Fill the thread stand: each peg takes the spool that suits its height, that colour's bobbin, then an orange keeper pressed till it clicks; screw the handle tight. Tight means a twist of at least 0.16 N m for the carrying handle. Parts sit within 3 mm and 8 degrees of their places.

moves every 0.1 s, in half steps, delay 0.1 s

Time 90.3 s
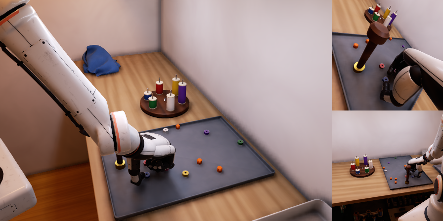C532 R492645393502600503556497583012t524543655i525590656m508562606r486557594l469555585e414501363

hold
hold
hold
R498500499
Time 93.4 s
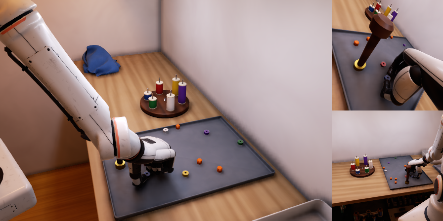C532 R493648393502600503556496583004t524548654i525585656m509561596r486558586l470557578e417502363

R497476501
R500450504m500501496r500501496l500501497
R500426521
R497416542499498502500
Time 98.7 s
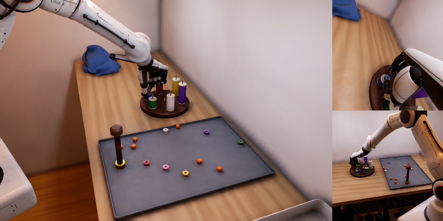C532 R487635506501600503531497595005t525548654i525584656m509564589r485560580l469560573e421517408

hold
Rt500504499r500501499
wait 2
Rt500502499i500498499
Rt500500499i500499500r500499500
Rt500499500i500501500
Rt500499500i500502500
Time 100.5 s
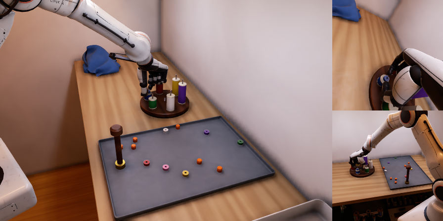C532 R487633506501600503531497595014t525541654i525589656m509564589r486560579l469560573e420516407

R504456408m500497510r500498510l501497508
R506476396m500499510l500499504
R506492388m500500507
R505500386r500500503l500500502
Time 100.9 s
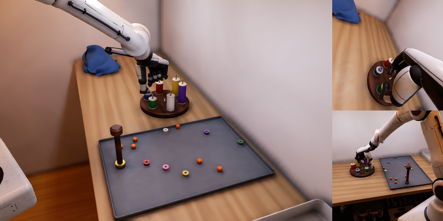C532 R488623490502600504532495595012t525542654i525590656m509561600r486558588l469557580e415507395

R504506387m500501503r500500503
R504510387r500500503
R505512386r500500503l501500502
R504512387l501500502
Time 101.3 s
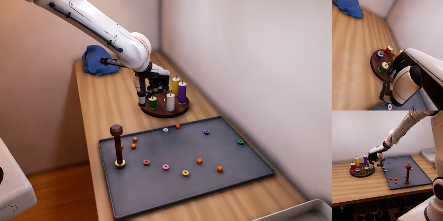C532 R489624465502600505532495595012t525542654i525591656m509562605r486557592l469557581e411502384

R503514389
R503518389l500499501
R504520387l500499501
R506522388
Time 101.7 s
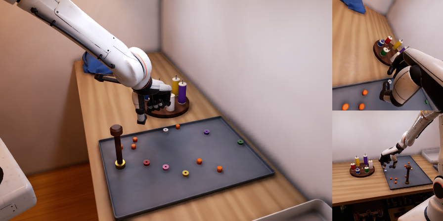C532 R490627441502600505532495595013t525542654i525591656m509562605r486557594l469556583e409499376

R504524392
R504528392496500502500l501500501
R503534401
R503542419
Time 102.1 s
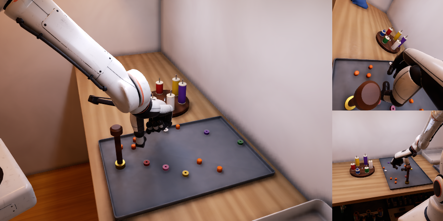C532 R491632418502600504532495595013t525542654i525591656m509562605r486557594l469556584e410499369

R502544444
R500540472
R499528490
hold
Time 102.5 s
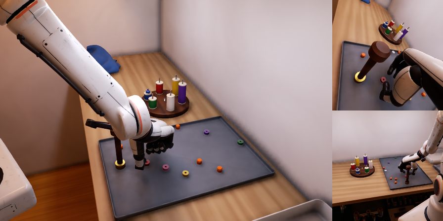C532 R491641405501600504532496595013t525542654i525591656m509562605r486557594l470556585e416502366

hold
hold
hold
hold
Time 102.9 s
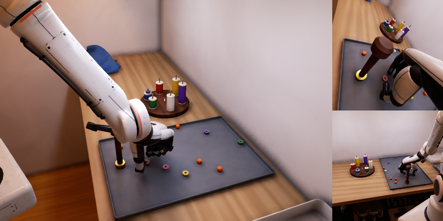C532 R491643405501600503532497595013t525542654i525591656m509562605r486557594l470556585e417502366

R499500502
hold
R497500501
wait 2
R501506507
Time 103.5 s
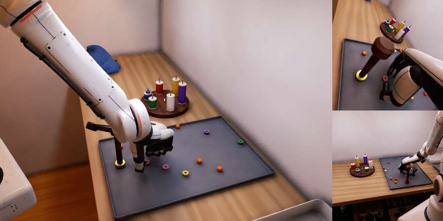C532 R491643405501600503532497595013t525542654i525591656m509562605r486557594l470556585e417502366

R503516511
R502524508
R501524503
R498514499
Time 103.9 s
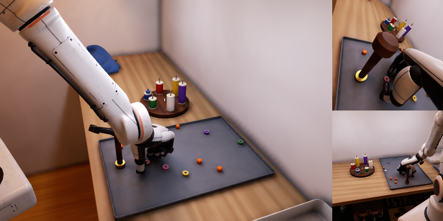C532 R491647407501600503532497595013t525542654i525591656m509562605r486557594l470556585e420503367

hold
Ri500500501
hold
Rt500502500i500498500
Rt499505500i500495500
hold
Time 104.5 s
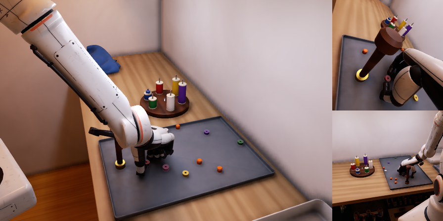C532 R491648407501600503532497595012t525543654i525590656m509562605r486557594l470556585e422504367

Rt500504500i501495500
Ri500495500
Rt500499499i500499499m500500499r500500499l500500499
Rt500501498i500498498m500500496r500500496l500500497
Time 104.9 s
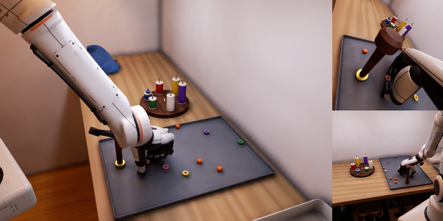C532 R491648407501600503532497595005t524547655i525585657m509562605r486557594l470556585e422504367

Rt501503498i501497498m500499495l501500496
Rm500500495r500500496l501501496
Rt501504499i501496499m500500495r500500496l501501496
Rt500504499m500500496r500500496
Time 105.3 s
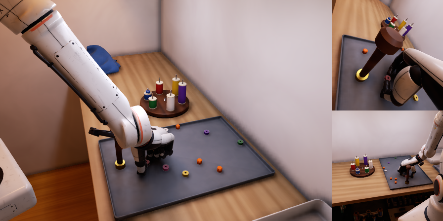C532 R491648407501600503532497595005t525547653i526585656m509562600r486557590l470556581e422504367

Ri500496499m500500496r500500496l500501497
Rt500504499m500500496r500501496l500501497
R499494502i500495499m500500496r500501496l500501497
R500474504t501505499m500500496r500501496l500501497
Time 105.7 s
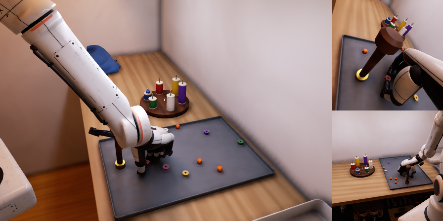C532 R491648407501600503532497595005t524547654i525584656m509562595r486558585l470557577e422504367

R501452514t500505499i501495498m500501496r499501496l500501497
R502442545500498500500
R501446579500496500500
R505454597500494500500m500501499r500502499l500501499
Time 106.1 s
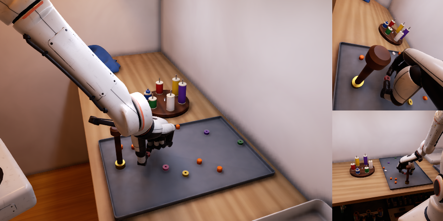C532 R492640411501600503531496595005t524547654i525584657m509563590r486559581l469559573e416501368

R506460602500492500500
R504468601502492501500
R504470603503492499500
R506470607503490499500
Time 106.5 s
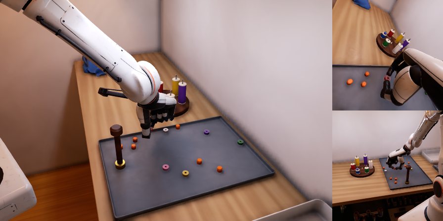C532 R493631433500600502526498596005t524547654i525584656m509564589r486560580l469560572e414501375

R506472607503490499500
R505476604503490499500
R504476606503490499500
R504476606503490499500
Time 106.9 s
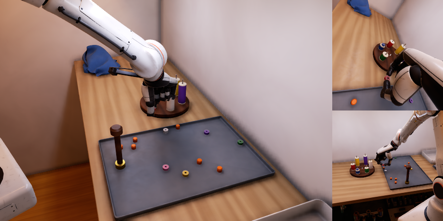C532 R495625457500600502519498598005t524547654i525584656m509564589r486560580l469560572e417504383

R506476607503490499500
R506478607503490499500
R505480604504490498500
R504482606504490498500
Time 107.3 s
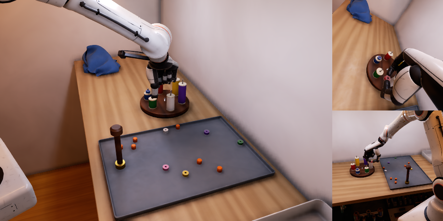C532 R496621481500600502511498599005t524547654i525584656m509564589r486560580l469560572e422510393

R506484607503492499500
R507488610504492500500
R508494603505492498500
R506506591504494498500
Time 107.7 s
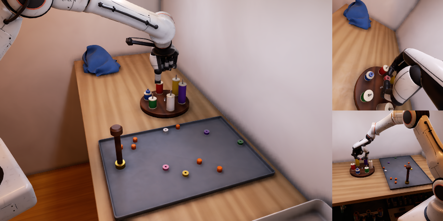C532 R497617505499600502504498600005t524547654i525584656m509564589r486560580l469560572e428521406

R504518574
R502526545
R503526515
R503516499
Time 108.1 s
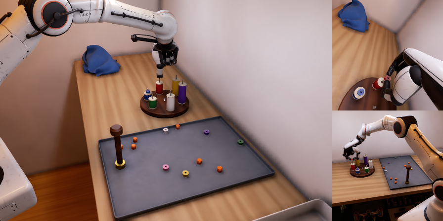C532 R498621521499600502501498600005t524547654i525584656m509564589r486560580l469560572e432533416

R502504497503498499500
hold
hold
hold
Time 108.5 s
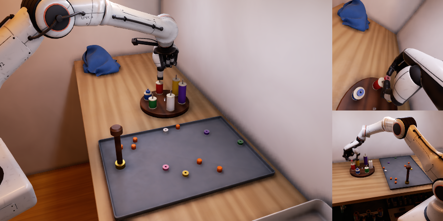C532 R499623521500600503500497600005t524547654i525584656m509564589r486560580l469560572e432534416

hold
hold
R500498496
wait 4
R500502500
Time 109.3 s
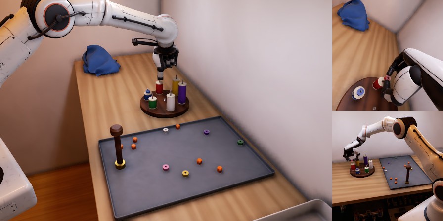C532 R499623521500600503500497600005t524547654i525584656m509564589r486560580l469560572e432534416

R500506500
R501508498
R499508497
R499508497
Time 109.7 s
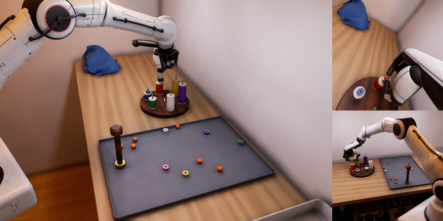C532 R499624521500600503500497600005t524547654i525584656m509564589r486560580l469560572e433534416

R498508499
R499508497
R499508497
R499508497
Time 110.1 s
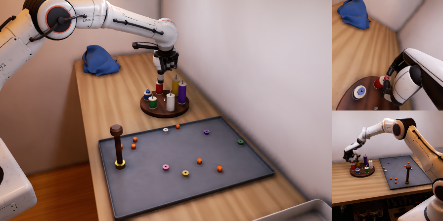C532 R499627521500600503500497600005t524547654i525584656m509564589r486560580l469560572e433535416

R499508497
R499508497
R500506500
R500506500
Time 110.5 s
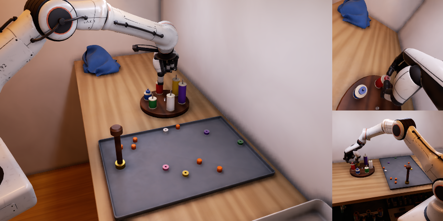C532 R499629521500600503500497600005t524547654i525584656m509564589r486560580l469560572e433536417

R499504497
R499502497
R499498497
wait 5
Rt501503499i501497499
Rt500501500i500499500
Rt500499500i500501500
Rt500498500i500502500
Rt500498500i500502500
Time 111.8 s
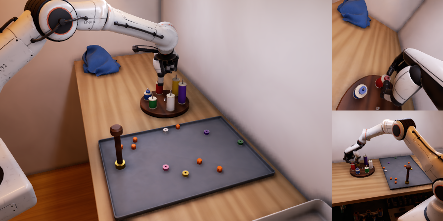C532 R499630521500600503500497600007t524546655i526585656m509564589r486560580l469560572e433536417

Rt500497500i499503500
Rt500496500i499504500
Rt500496500i499504500
Rt500496500
Ri500501500
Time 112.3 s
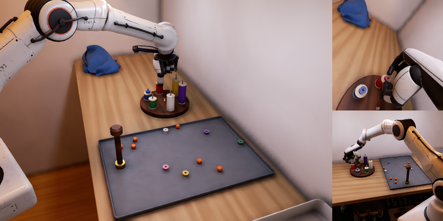C532 R499630521500600503500497600013t524542654i525589656m509564589r486560580l469560572e433536417

R499486497i500499500
R499464497
R504444481500502500500t500502500i500501500m500499505r500498503l500499502
R508440449500504500500t500503500i500501500m500498510r500499505l501497507
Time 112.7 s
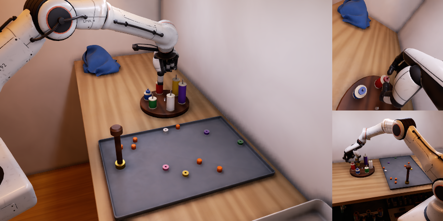C532 R499626521500600503500497600016t524540654i525589656m509564589r486560580l469560572e433535416

R513450420500506500500m500497511r500499505l501498505
R518468404500506500500m499499510r500498509l501498507
R517488397499508502500r500498507l500500504
R517500393499510502500r500499507l500500504
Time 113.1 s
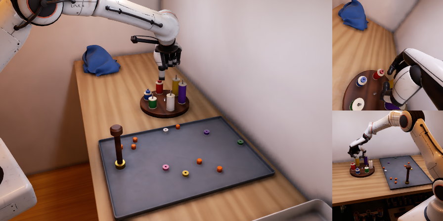C532 R502616507501600504504496600012t524542654i525590656m509561601r486558586l469557578e430523407

R516504394499510502500m500501502l500500502
R518506395497510501500l501500502
R517510397496512502500r500500501l501499501
R517514397496512502500m500500501l501499501
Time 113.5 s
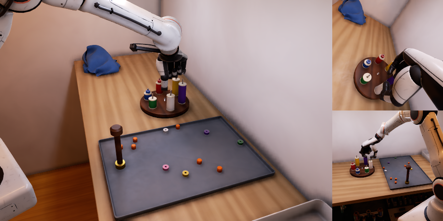C532 R506617484501600505513495599012t524543654i525591656m509562604r486557593l469557583e426514395

R518516395497512501500l500499501
R518516395499512502500l500499501
R515516396499514502500
R517518397497514501500
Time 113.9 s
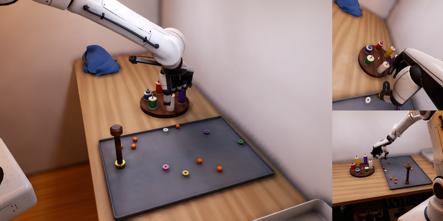C532 R510620461501600505522495597012t524543654i525591656m509562605r486557594l469556584e425509385

R517520397497512501500
R517520397497512501500
R517520397497512501500
R516520399498512499500
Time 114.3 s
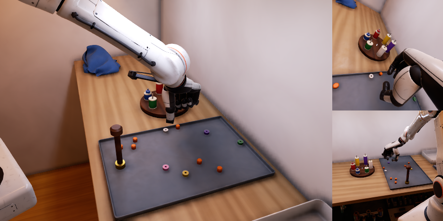C532 R514624439501600504532496595012t524543654i525591656m509562605r486557594l469555584e424506377

R517522397497512501500
R515524400497510501500
R517528401497510501500
R516532403497508501500
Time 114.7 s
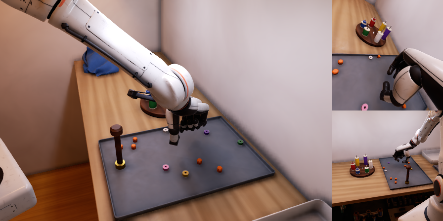C532 R517629416502600504540496592012t524543654i525591656m509562605r486557594l469555584e425506370

R515534409498506499500
R512540422498506499500
R508540445
R503534474
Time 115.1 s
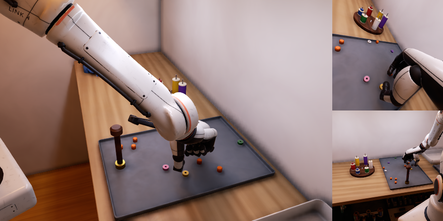C532 R521637397502600504545496589012t524543654i525591656m509562605r486557594l469555584e430509363

R499524493
R497512501
R497500501
hold
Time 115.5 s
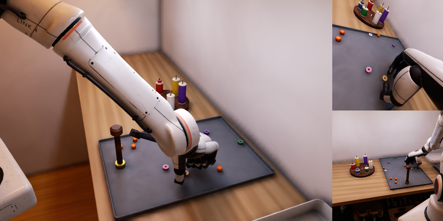C532 R522643393502600503545496589012t524543654i525591656m509562605r486557594l469555584e433511362

hold
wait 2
R496498502
hold
hold
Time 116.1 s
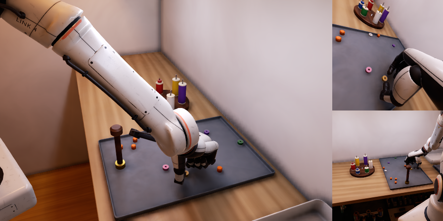C532 R521643393502600503545497589012t524543654i525591656m509562605r486557594l469555584e433511362

hold
R502508505
R505516512
R502524508
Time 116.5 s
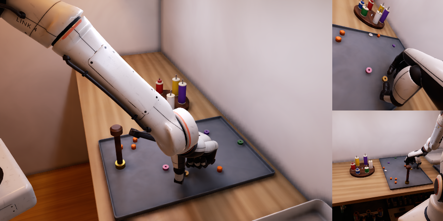C532 R521644394502600503545496589012t524543654i525591656m509562605r486557594l469555584e433512362

R499524502
R498514499
hold
hold
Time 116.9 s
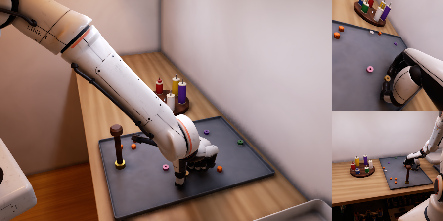C532 R522648395502600503545497589012t524543654i525590656m509562605r486557594l469555584e436514363

R497500501
Rt500502500i500498500
Rt500505500i500496500
hold
Ri500496500
Rt500502500i500496500
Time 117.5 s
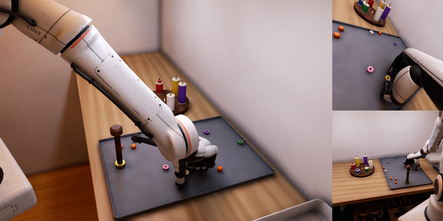C532 R522648395502600503545497589007t524546654i525588656m509562605r486557594l469555584e436514363

Rt500502500i500496500
Rt500498500i500499500
Rt500501499i500498499m500500498r500500498l501501498
Rt501503498i501496498m500500495r500500496l501501496
Rr500500496
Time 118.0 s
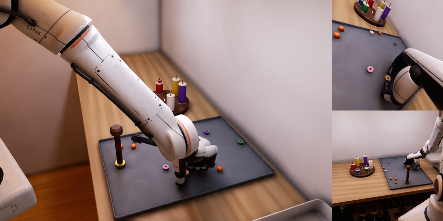C532 R522648395502600503545497589005t524547654i525586656m509562604r486557593l470556583e436514363

Rt501505499i501496499m500500495r500500496l501501496
Rm500500496r500500496l501501497
Rm500500496r500500496l501501497
R497494501i500496499m500500496r500501496l500501497
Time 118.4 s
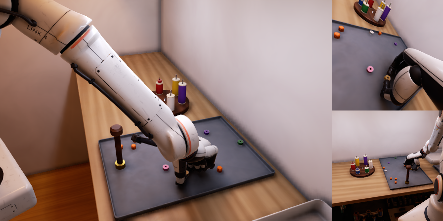C532 R522648395502600503545497589004t525548654i526585656m509562598r486557587l470557578e436514363

R498474503i500495498m500500496r500501496l500501497
R499452513t500505498m500500496r499501496l500501497
R498440545m500500496r499501496l500501497
R494442575
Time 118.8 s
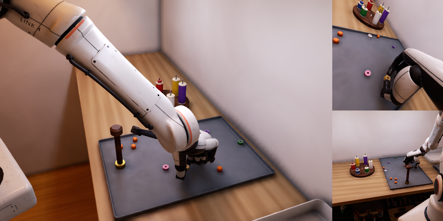C532 R522642398502600503546496589004t525548654i525585656m509562593r486558583l470558575e433512363

R493448593i501495498m500501497r500502498l500501498
R495454598
R495458603m500502499r500502499
R494462600
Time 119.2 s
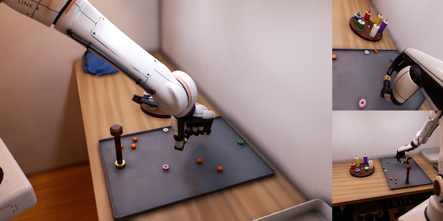C532 R521631418501600502546497589004t524548654i525585656m509563589r486560580l469559572e427508370

R494464600503502499500
R494466600
R494468600
R494468600
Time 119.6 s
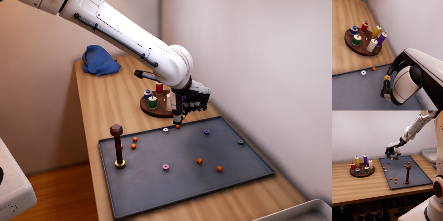C532 R520624441501600503546497589005t524548654i525585656m509564589r486560580l469560572e425507378

R493468602
R495468603
R494470604
R495472603
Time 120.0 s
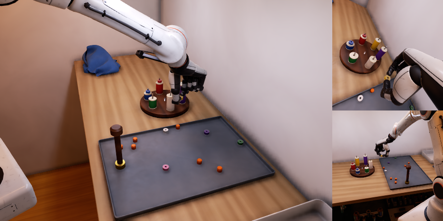C532 R520617463501600503546497589005t524548654i525585656m509564589r486560580l469560572e425509386

R495474603
R494476604501502498500
R494478604
R495480605
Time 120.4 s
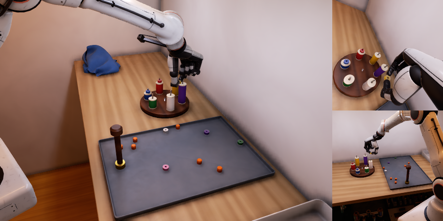C532 R519612487501600502547498588005t524548654i525585656m509564589r486560580l469560572e427514396

R496486604
R496494601
R494508591
R495524573
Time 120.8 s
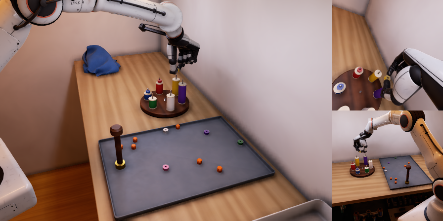C532 R518610509501600502547498588005t524548654i525585656m509564589r486560580l469560572e430524408

R499530538
R500528512
R502516497
R500506496
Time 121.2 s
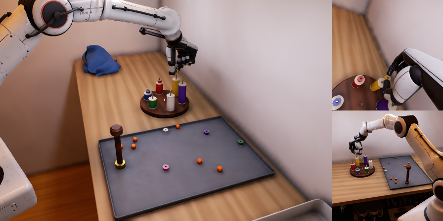C532 R517616517501600502547498588005t524548654i525585656m509564589r486560580l469560572e432532414

hold
hold
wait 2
R500498496
R501498494
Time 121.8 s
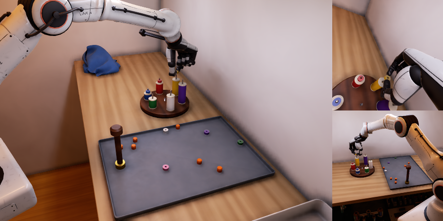C532 R518617517502600503547497588005t524548654i525585656m509564589r486560580l469560572e432531414

hold
hold
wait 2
R500502500
R500504500
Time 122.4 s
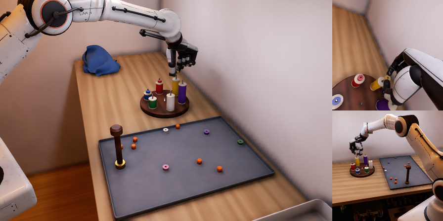C532 R518617517502600503547497588005t524548654i525585656m509564589r486560580l469560572e432531414

R498508499
R499508497
R499508497
R498510496
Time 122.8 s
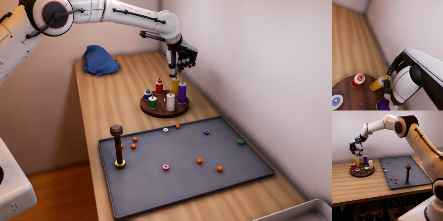C532 R518618517502600503547497588004t524548654i525585656m509564589r486560580l469560572e433532414

R499498497
hold
hold
hold
